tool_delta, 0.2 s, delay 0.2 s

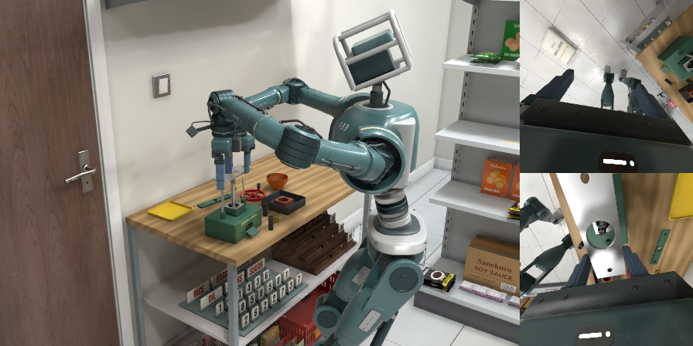R -76 675 1829, 0 100 0, -86 0 51, 57. L -97 550 1419, 0 100 0, 12 0 99, 110. Base. Camera 904, 0 35 93, 100 0 0

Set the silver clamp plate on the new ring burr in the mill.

R500499526500501500490 L500500500 B500500500
